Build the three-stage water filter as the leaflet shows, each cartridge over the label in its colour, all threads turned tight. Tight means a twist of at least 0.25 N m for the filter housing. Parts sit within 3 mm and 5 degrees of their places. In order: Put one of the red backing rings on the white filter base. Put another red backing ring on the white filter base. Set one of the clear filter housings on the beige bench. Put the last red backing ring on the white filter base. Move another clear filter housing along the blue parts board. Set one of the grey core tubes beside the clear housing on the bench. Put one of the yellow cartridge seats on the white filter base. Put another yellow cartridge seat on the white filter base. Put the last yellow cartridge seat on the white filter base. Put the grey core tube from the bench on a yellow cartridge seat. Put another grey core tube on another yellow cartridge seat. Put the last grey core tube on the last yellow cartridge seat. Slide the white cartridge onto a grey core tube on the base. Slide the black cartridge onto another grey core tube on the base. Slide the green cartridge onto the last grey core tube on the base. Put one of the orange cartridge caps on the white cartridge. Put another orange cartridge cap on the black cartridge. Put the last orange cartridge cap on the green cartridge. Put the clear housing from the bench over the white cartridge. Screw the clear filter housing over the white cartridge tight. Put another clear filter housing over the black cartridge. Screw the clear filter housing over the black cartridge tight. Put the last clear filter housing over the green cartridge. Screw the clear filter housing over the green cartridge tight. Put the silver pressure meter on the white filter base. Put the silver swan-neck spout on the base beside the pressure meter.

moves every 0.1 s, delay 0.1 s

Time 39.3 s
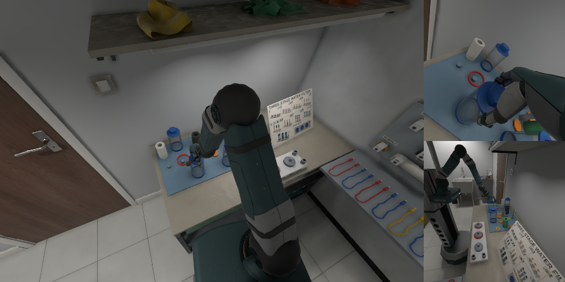C549 R480684378500600500457500590076t515501624i524592625m506591625e513553318 E490549

Rt501520500i499489500m500493499
Rt501533498i499483500m500487499
Rt502537496i499482500m500484498
Ri499482499m500484498
Ri498481499
Rm500483498
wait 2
R504482503500501500500
R508464505500502500500
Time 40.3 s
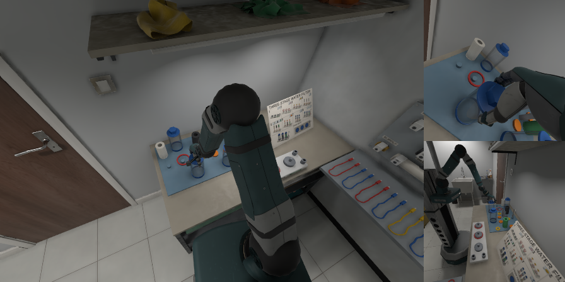C549 R481682378500600500457500590072t515504625i524590625m506591625e515551317 E490549

R516452508500504500500
R523450512500506500500
R527450515500507500500
R528451516500507500500
R528451515500507500500
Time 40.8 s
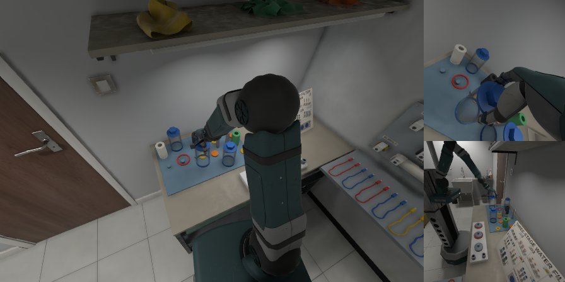C549 R492657385500600500467500594072t515504625i524590625m506591625e526540302 E490549

R529452515500507500500
R532455517500507499500
R536460519500508499500
R542473522500510500500
R548486524500511500500
